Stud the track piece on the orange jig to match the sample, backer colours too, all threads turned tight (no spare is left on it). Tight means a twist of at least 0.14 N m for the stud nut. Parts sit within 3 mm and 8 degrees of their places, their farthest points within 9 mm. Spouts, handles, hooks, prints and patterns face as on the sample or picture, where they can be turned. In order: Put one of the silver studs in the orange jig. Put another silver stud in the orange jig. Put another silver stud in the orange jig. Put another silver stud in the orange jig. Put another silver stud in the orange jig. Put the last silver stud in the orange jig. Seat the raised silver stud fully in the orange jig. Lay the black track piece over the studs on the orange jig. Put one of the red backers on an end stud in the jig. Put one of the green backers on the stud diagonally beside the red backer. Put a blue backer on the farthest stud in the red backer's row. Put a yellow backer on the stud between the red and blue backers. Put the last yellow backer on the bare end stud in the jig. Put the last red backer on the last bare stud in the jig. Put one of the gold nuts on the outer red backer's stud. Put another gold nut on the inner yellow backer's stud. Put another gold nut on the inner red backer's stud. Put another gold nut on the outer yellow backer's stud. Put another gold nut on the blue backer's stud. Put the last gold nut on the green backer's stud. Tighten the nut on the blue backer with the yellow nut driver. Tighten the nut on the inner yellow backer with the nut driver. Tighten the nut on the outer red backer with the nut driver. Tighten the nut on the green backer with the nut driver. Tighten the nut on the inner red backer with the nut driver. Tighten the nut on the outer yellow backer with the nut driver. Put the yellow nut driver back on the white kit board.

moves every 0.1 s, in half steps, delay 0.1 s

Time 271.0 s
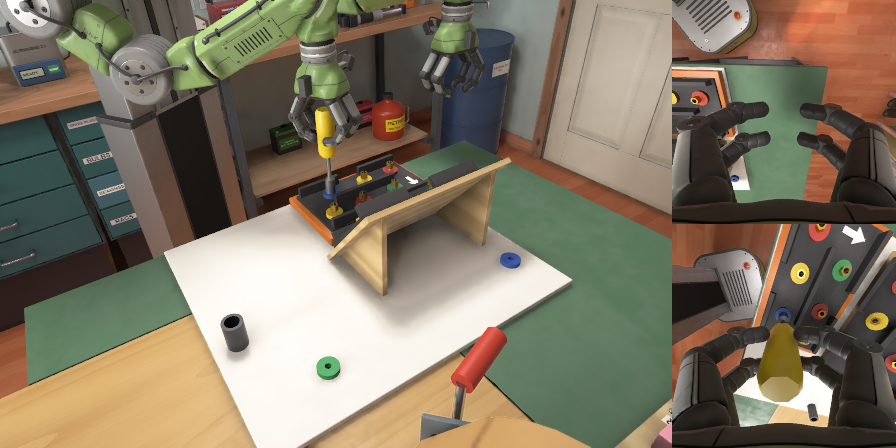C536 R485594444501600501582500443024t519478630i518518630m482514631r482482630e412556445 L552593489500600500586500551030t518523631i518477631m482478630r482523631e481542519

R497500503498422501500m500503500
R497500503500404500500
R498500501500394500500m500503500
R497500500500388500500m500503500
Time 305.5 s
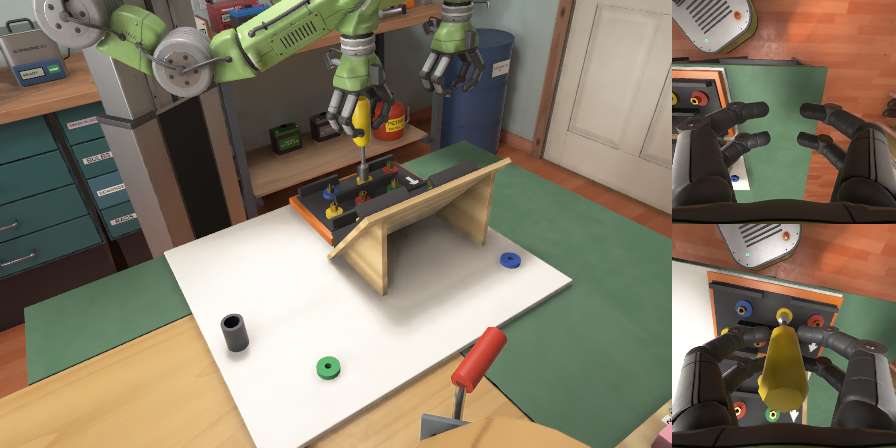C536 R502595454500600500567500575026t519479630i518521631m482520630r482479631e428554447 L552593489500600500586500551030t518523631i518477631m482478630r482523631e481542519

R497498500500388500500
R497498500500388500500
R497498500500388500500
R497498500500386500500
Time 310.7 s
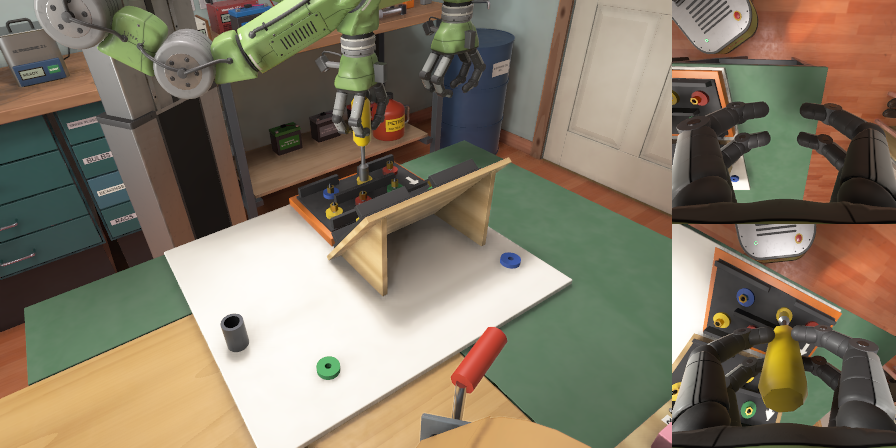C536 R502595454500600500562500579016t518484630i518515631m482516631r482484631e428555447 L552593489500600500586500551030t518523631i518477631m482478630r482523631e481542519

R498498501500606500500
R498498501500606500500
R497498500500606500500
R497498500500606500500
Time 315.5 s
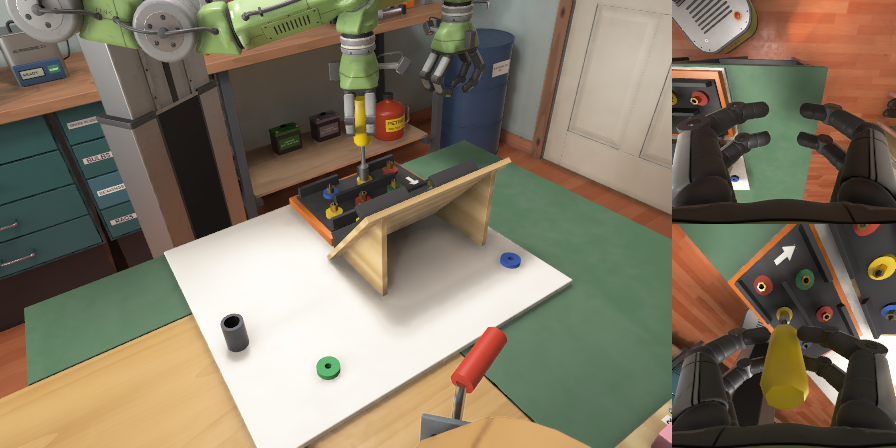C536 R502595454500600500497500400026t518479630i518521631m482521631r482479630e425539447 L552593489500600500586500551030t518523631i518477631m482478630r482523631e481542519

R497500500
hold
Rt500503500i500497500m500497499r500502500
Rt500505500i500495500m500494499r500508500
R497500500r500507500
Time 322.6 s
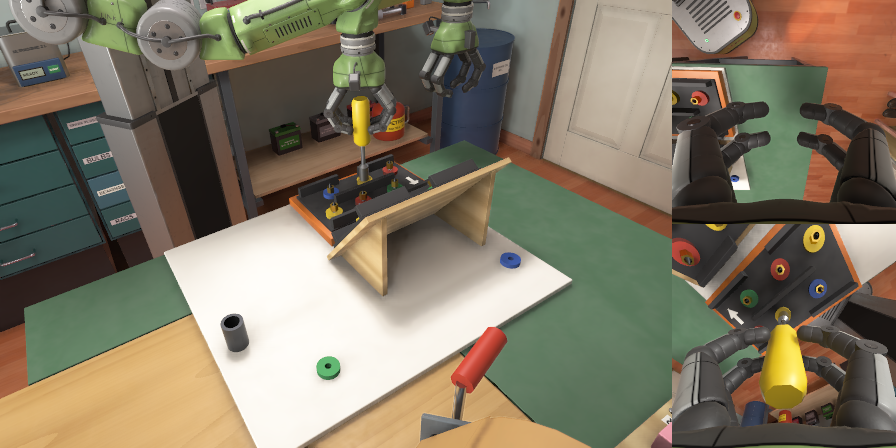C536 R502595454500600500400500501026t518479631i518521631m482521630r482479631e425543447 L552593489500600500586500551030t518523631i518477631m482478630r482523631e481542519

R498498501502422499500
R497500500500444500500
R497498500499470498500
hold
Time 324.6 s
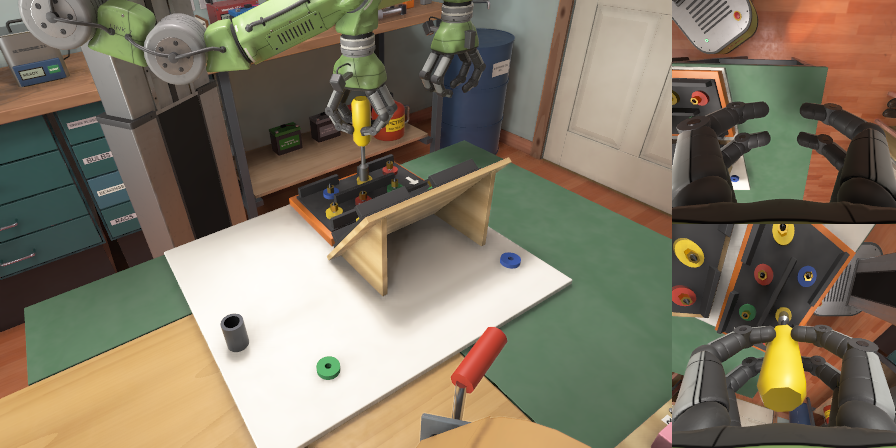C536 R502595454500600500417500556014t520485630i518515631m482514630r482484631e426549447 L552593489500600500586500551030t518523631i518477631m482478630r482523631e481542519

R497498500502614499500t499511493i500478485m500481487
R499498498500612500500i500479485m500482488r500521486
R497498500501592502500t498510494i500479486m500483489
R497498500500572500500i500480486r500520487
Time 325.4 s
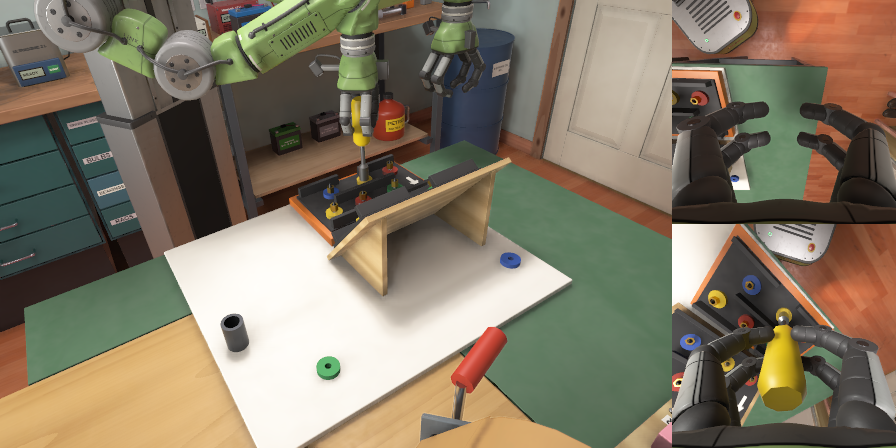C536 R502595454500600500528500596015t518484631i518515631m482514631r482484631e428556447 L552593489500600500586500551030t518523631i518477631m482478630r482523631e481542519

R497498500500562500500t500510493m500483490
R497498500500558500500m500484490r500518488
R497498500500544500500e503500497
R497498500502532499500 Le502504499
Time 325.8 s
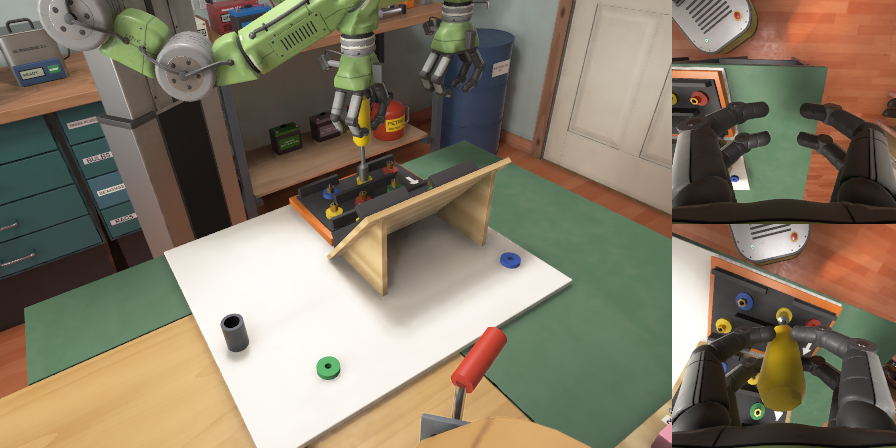C536 R502595454500600500565500576014t519485630i518515631m482514631r482484631e428556447 L552593489500600500586500551030t518523631i518477631m482478630r482523631e481541519

R497498500502524499500e499492498 Le502508499
R497498500500498500500e501496502 L497498500
Re503500500 Le502492499
Rt499508494i501483489m501484491r501518489
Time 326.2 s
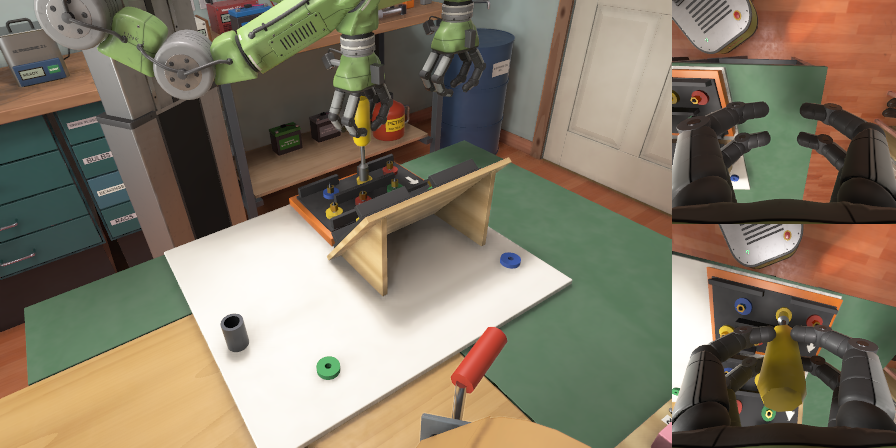C536 R502595454501600500569500572014t519485630i518515631m482514631r482484631e428555447 L552593489500600500586500551030t518523631i518477631m482478630r482523631e481542519

hold
hold
R497498500500494500500
R497496500500488500500t500508495i501484490m501486492r501517490
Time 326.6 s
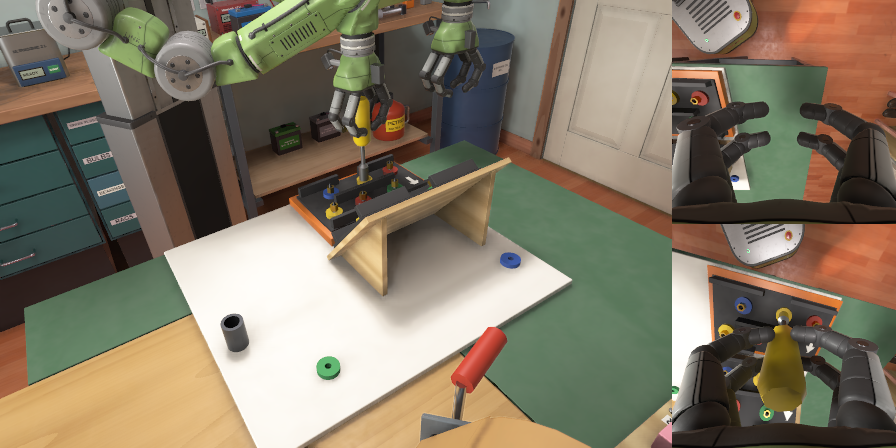C536 R502595454501600500569500572015t518484630i518515631m482514631r482484631e428556447 L552593489500600500586500551030t518523631i518477631m482478630r482523631e481541519

R497492500500490500500i501485491m501487492r501516490
R498486501t500507496m501487493r501515491
R498480501i501486492m501488493r501515491
R497476500i501487492m501489494
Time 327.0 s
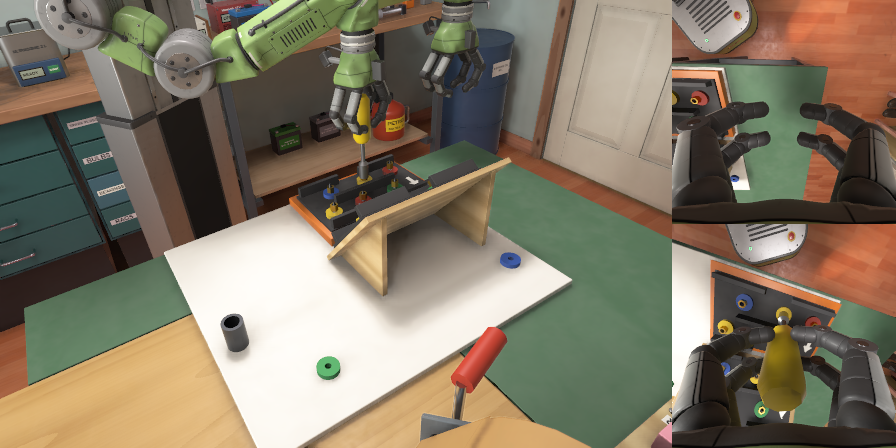C536 R502593454500600500565500576015t519484630i518515631m482514631r482484631e428555447 L552593489500600500586500551030t518523631i518477631m482478630r482523631e481541519

R497474500500494500500i501487492m501489494r501514492
R497474500500484500500t500506496i501487492m501489494r501514492
R498480501500462500500i501487492m501489494r501514491
R498488501500440500500
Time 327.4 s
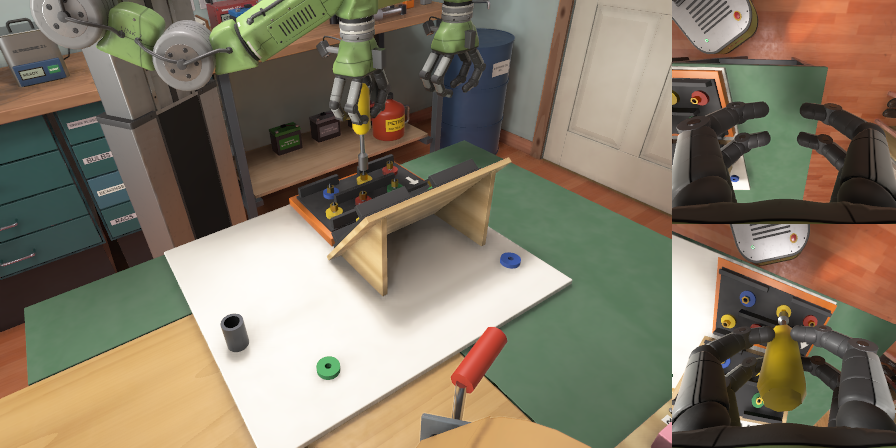C536 R502588454500600500558500581015t519484630i518515631m482514631r482484631e429552447 L552593489500600500586500551030t518523631i518477631m482478630r482523631e481541519

R498494501502418499500
R501496502500404497500i501488493m501490494r501514492
R501496502499396496500
R501496504501394494500
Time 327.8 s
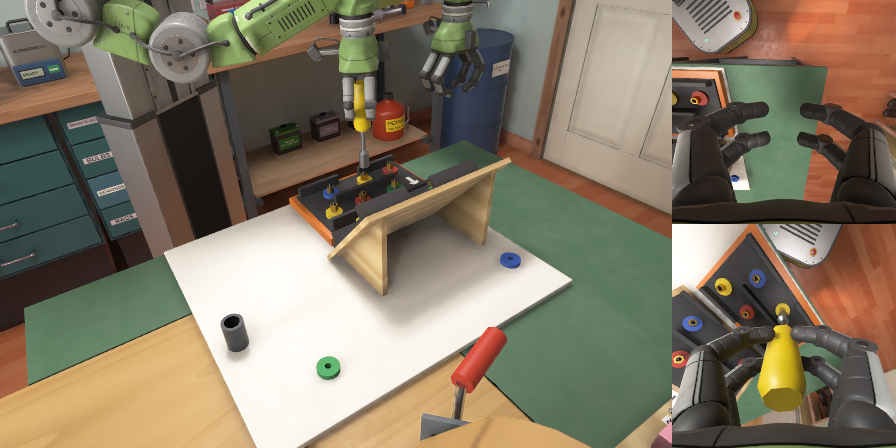C536 R502587454501600501501499600014t519484630i518515631m482514631r482484631e428548447 L552593489500600500586500551030t518523631i518477631m482478630r482523631e481541519

R501498504501394494500
R503498503499394493500
R503498503498394491500
R504496502497394490500
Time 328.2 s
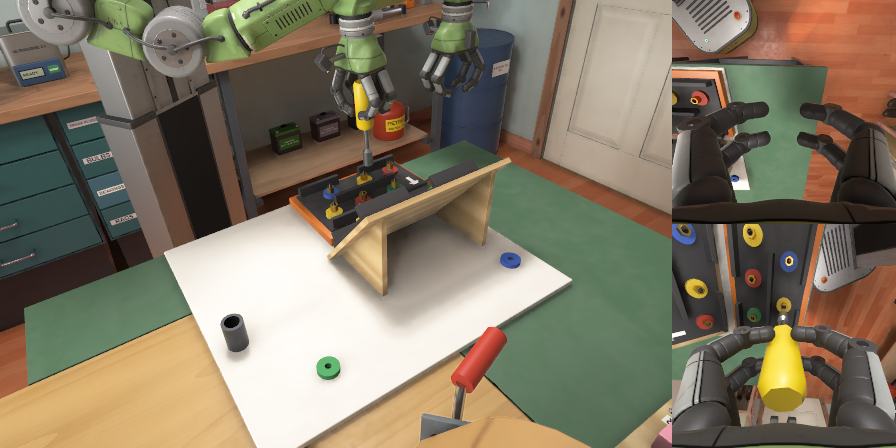C536 R503587455504600503430501572014t519484630i518515631m482514631r482484631e427546447 L552593489500600500586500551030t518523631i518477631m482478630r482523631e481541519

R504498502497396490500t499505497i501488493m501490495r501514492e490484498 Le502502499
R505498503495396488500i501488493m501490495r501514492
R505500503495396488500i501488492m501490494r501514491
R505500503493394488500i501488493m501490495r501514492e497506500
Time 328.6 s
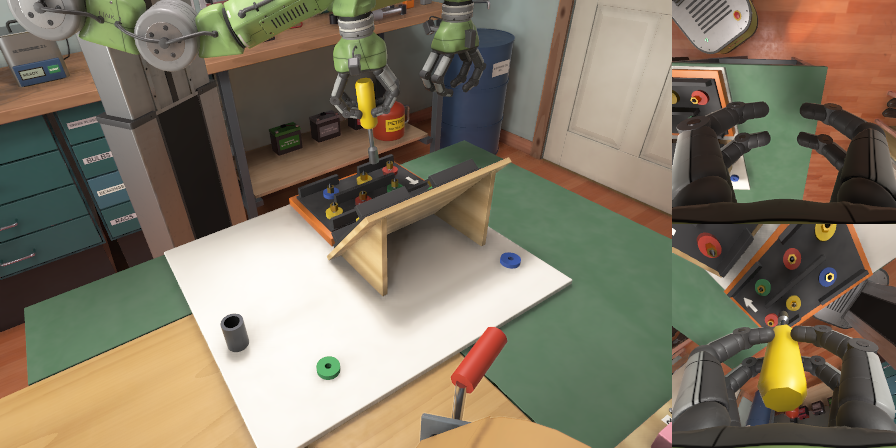C536 R505587456509599505400509503015t518483630i518515631m482514631r482484631e425543447 L552593489500600500586500551030t518523631i518477631m482478630r482523631e481542519

R504500502491394486500i501488493m501490495r501514492
R504500505490396488500i501488493m501490495r501513492
R504498502490396488500i501488493m501490494r501513492
R504500502488396486500i501488493m501490494r501514492
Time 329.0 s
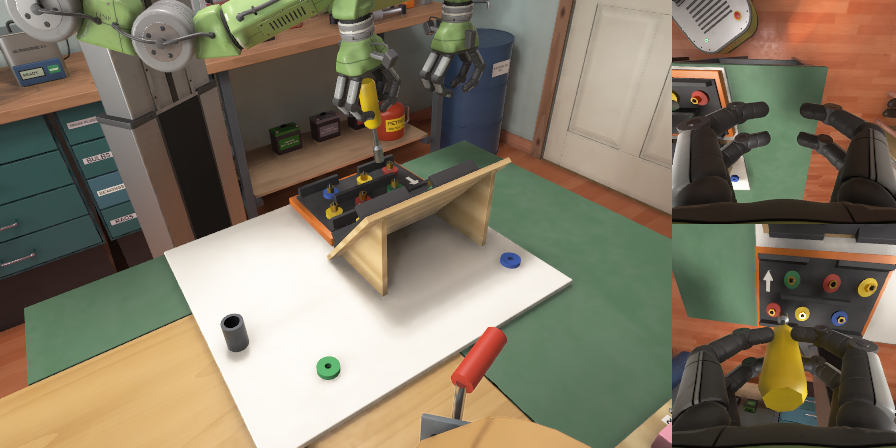C536 R507588457513599507427514433016t518483630i518515631m482514631r482484631e424543447 L552593489500600500586500551030t518523631i518477631m482478630r482523631e481542519

R501500502487400487500i501488492m501490494r501514491
R501500502488408489500i501488493m501490495r501514492
R501500502491430492500i501488493m501490495r501514492
R500502500493454495500i501488492m501490494r501514491
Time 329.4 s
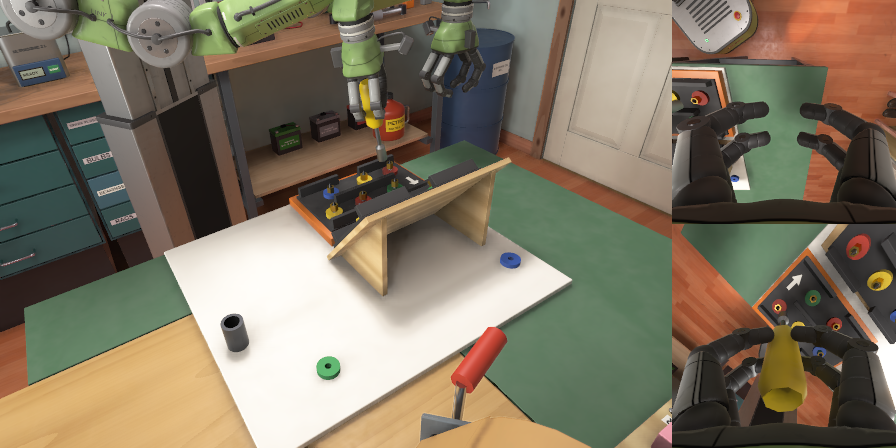C536 R508588457516598509488511401016t518483630i518515631m482514631r482484631e422541446 L552593489500600500586500551030t518523631i518477631m482478630r482523631e481542519

R498502501496474498500i501488492m501490494r501514491
R497500500i501488492m501490494r501514491
Ri501488493m501490495r501514492
Ri501488493m501490495r501514492
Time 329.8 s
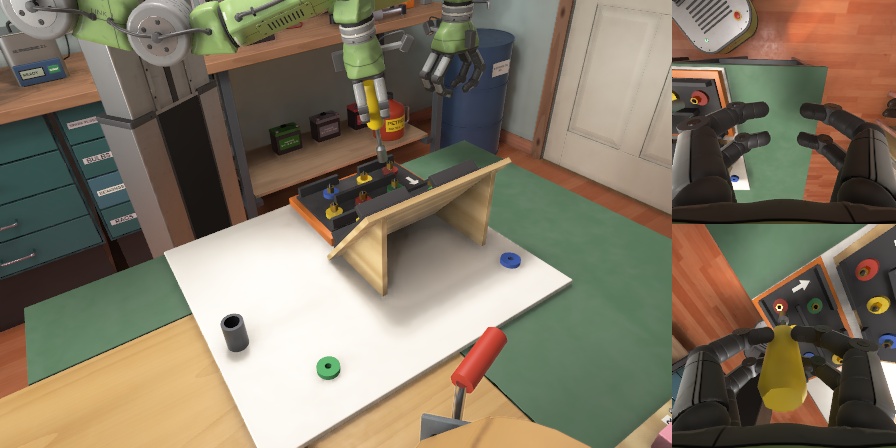C536 R508589457515598509504508400016t518483630i518515631m482515631r482484631e423541446 L552593489500600500586500551030t518523631i518477631m482478630r482523631e481542519

Ri501488493m501490495r501514492
Ri501488493m501490495r501514492
R498498501500498500500i501488492m501490494r501514491
R504502505499496498500i501488492m501490494r501514491
R509508508499494498500i501488493m501490495r501514492
R510510509i501488493m501490495r501514492e515514503 Le502498499
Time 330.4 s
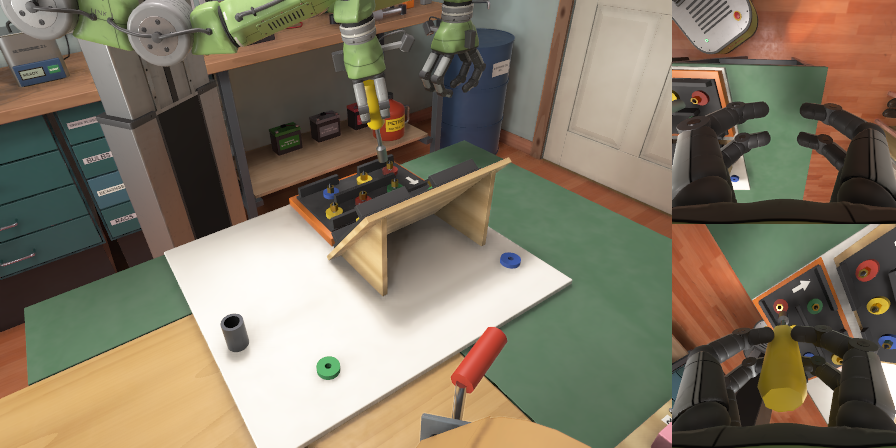C536 R509589457515598509505508400016t518483630i518515631m482515631r482484631e423541447 L552593489500600500586500551030t518523631i518477631m482478630r482523631e481542519

R509508508i501488493m501490495r501514492
R505506506i501488493m501490495r501514492
R503504503i501488493m501490495r501514492
Ri501488493m501490495r501514492
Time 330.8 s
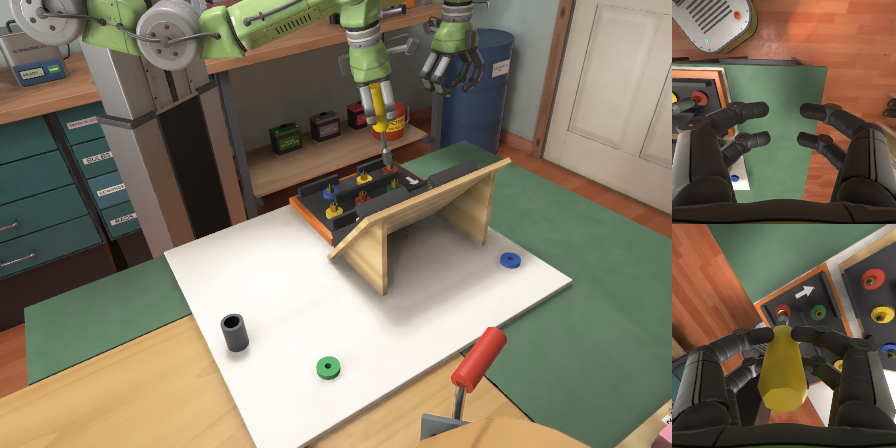C536 R511591459515598509507508401016t518483630i518515631m482515631r482484631e425543447 L552593489500600500586500551030t518523631i518477631m482478630r482523631e481542519

R498502501i501488493m501490495r501514492
R503500503i501488493m501490495r501514492
R504500505i501488493m501490495r501514492
R507500505497500503500i501488493m501490495r501514492
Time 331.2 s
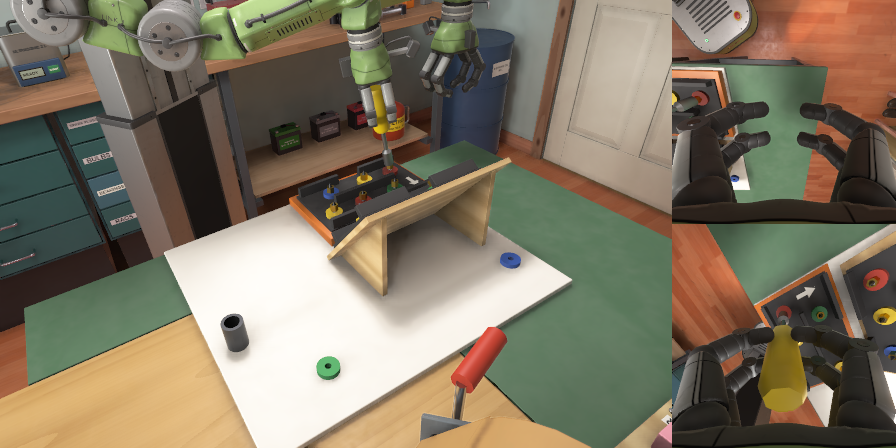C536 R512592459515598509507508401016t518483630i518515631m482515631r482484631e426543447 L552593489500600500586500551030t518523631i518477631m482478630r482523631e481542519

R508500506495500507500i501488493m501490495r501514491
R512500508493500514500t500506497i501488493m501490495r501514491
R516500510488500517500i501488493m501490495r501514491
R513500510490500516500i501488493m501490495r501514491
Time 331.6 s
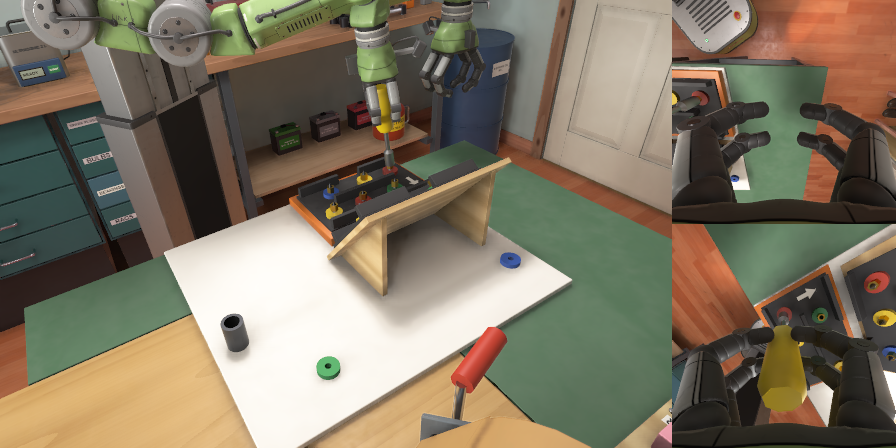C536 R513592461510599505507505400016t518483630i518515631m482515631r482484631e431541448 L552593489500600500586500551030t518523631i518477631m482478630r482523631e481542519

R508500506493500511500i501488493m501490495r501514491
R503498503497500505500i501488493m501490495r501514491
Ri501488493m501490495r501514492
Ri501488493m501490495r501514491
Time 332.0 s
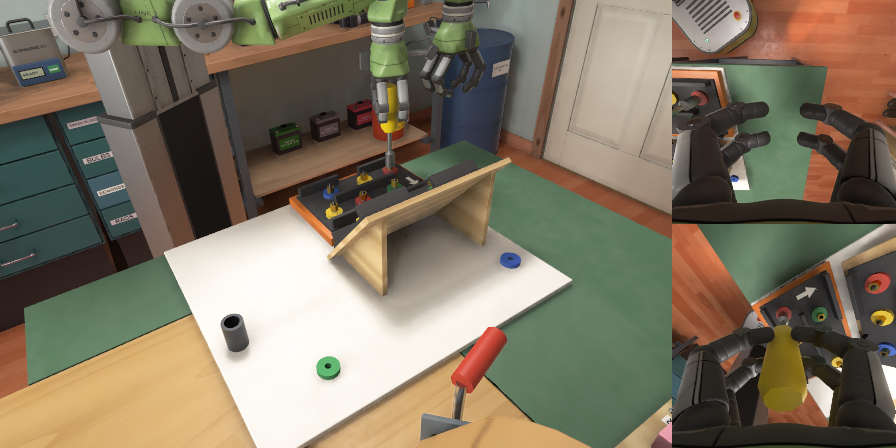C536 R516593462501600500507500400016t518483630i518515631m482515631r482484631e439538450 L552593490500600500586500551030t518523631i518477631m482478630r482523631e481542519

Ri501488493m501490495r501514491
R497500500i501488493m502490495r501514491
R497500500i501487493m502490495r501514491
R497500500500502500500i501487493m502490495r501514491
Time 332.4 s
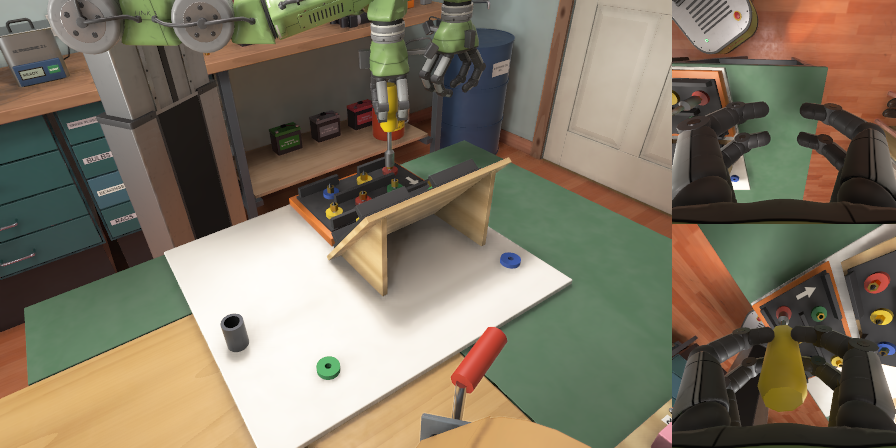C536 R516593462501600500507500400016t518483630i518515631m482515631r482484631e439538450 L552593489500600500586500551030t518523631i518477631m482478630r482523631e481542519

R497500500499508498500i501487493m502490495r501514491
R497504500499522498500i501487492m502490495r501514491
R497506500499538498500i502487492m502490495r501514491
R497506500500564500500i502487492m502490495r501514491
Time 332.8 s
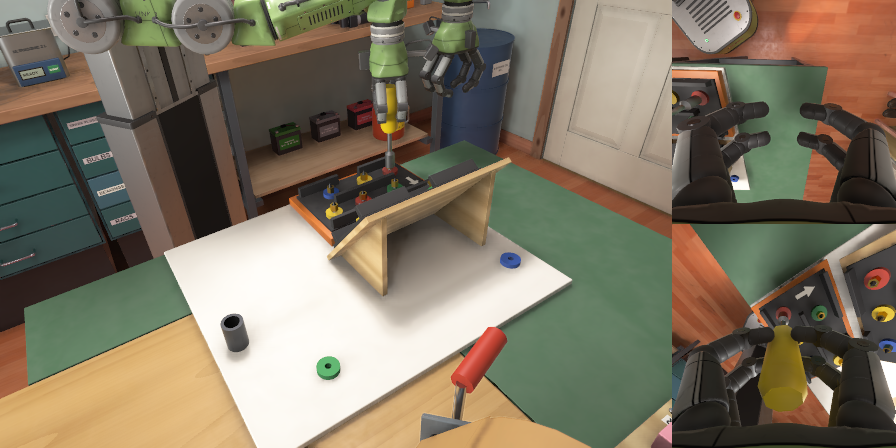C536 R516594462501600499499499400016t518483630i518515631m482515631r482484631e439539451 L552593489500600500586500551030t518523631i518477631m482478630r482523631e481542519

R497508500500592500500i502487492m502490495r501514491
R497508500500610500500i502487492m502490495r501514491
R498502501500616500500i502487492m502490495r501514491
R497500503500616500500i502487492m502490495r501514491
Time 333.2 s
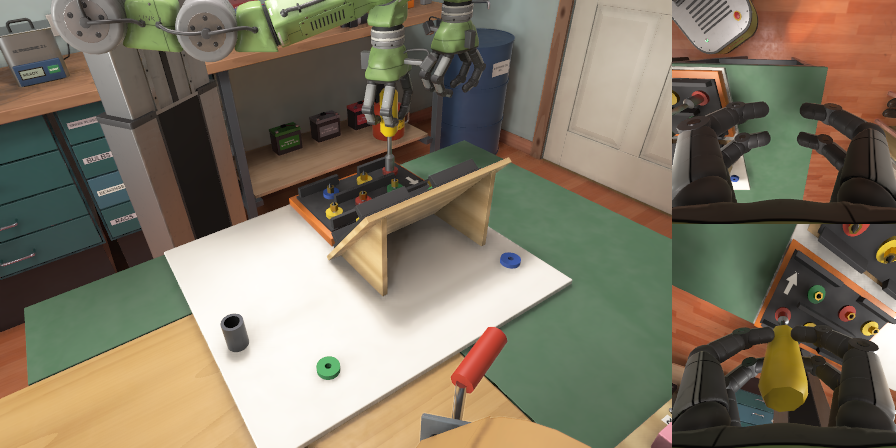C536 R516595462501600498442499418016t518483630i518515631m482515631r482484630e440542451 L552593489500600500586500551030t518523631i518477631m482478630r482523631e481542519

R497500500499616498500i502487492m502490495r501514491
R497500500499616498500i502487492m502490495r502514491
R497500500500616500500i502487492m502490495r502514491
R498500501500616500500i502487492m502490495r502514491
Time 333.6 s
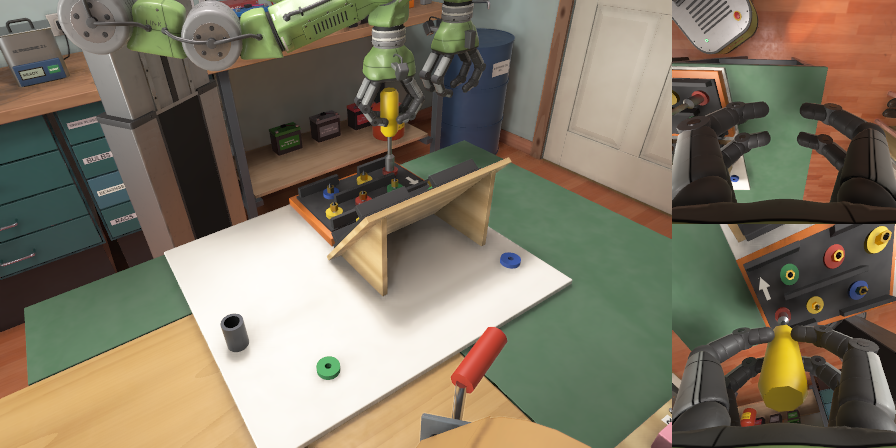C536 R516595462500600498401499489016t518483630i518515631m482515630r482484630e441546451 L552593489500600500586500551030t518523631i518477631m482478630r482523631e481542519

R500500500500616500500i502487492m502490495r502514491
R500500500500616500500i502487492m502490495r502514491
R499500498500616500500i502487492m502490495r502514491
R497500500500616500500i502487492m502490495r502514491
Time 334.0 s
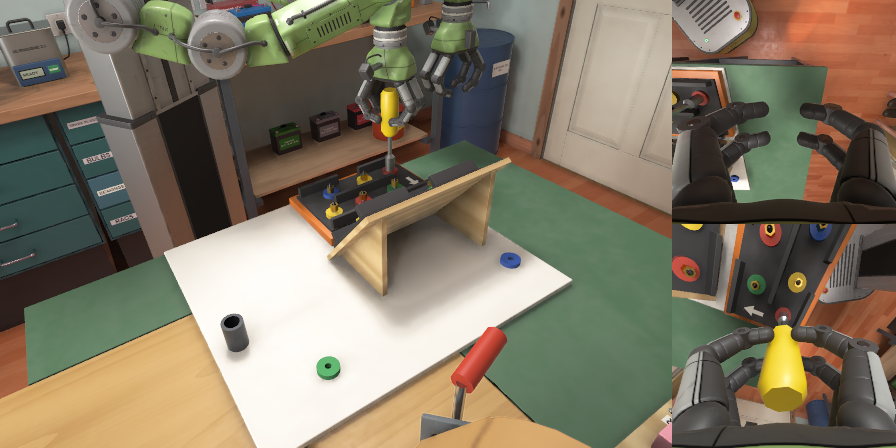C536 R516595462499600499425499567016t518483630i518515631m482515630r482484630e442550451 L552593489500600500586500551030t518523631i518477631m482478630r482523631e481542519

R497500500500616500500i502487492m502490495r502514491
R499500498500616500500i502487492m502490495r502514491 L497498500
R499500498500616500500i502487492m502490495r502514491
R499500498500618500500i502487492m502490495r502514491
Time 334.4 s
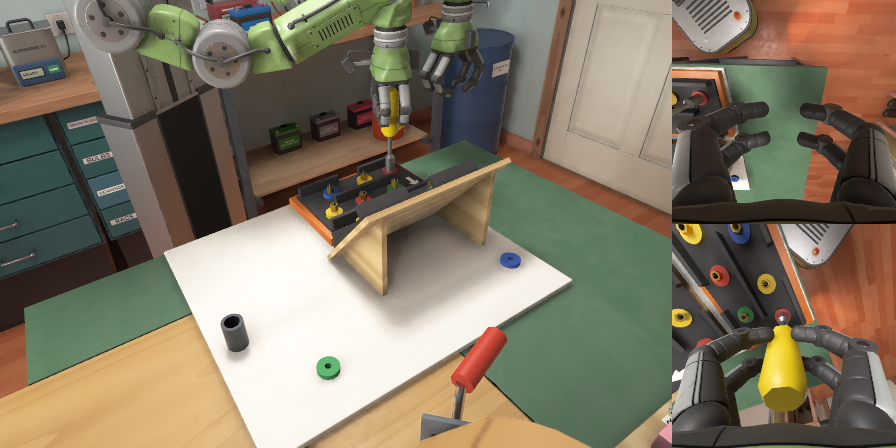C536 R516595462499600501500499600016t518483630i518515631m482515630r482484630e443554451 L552593489500600500586500551030t518523631i518477631m482478630r482523631e481542519

R497500497500618500500i502487492m502490495r502514491
R496500498500616500500i502487492m502490495r502514491e500506500
R497500500500616500500i502487492m502490495r502514491
R497500500500616500500i502487492m502490495r502514491
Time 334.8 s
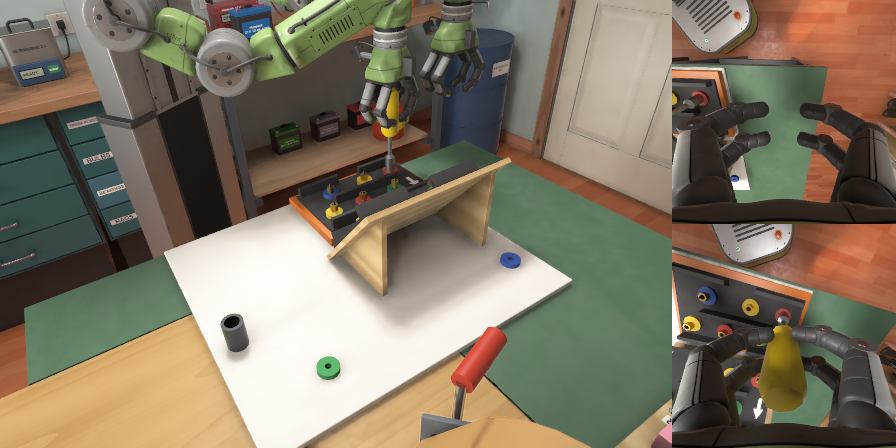C536 R516595462500600501575499566016t518483630i518515631m482515630r482484630e444557451 L552593490500600500586500551030t518523631i518477631m482478630r482523631e481542519

R496498498500616500500i502487492m502490495r502514491e500506500
R496498498500610500500i502487492m502490495r502514491
R497500500500600500500i502487492m502490495r502514491
R497500500500580500500i502487492m502490495r502514491
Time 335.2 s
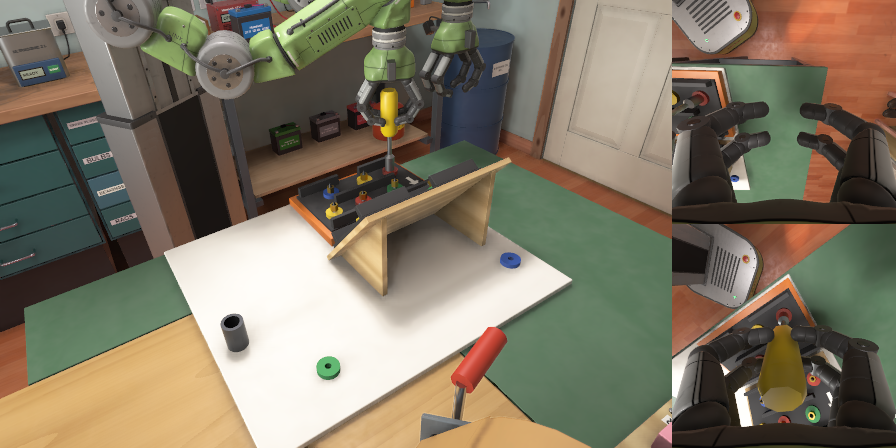C536 R516595462501600501599500489016t518483630i518515631m482515630r482484630e443558451 L552593490500600500586500551030t518523631i518477631m482478630r482523631e481541519

R496498498500558500500i502487492m502490495r502514491
R496498498500536500500i502487492m502490495r502514491
R497500500499516498500i502487492m502490495r502514491
Ri502487492m502490495r502514491
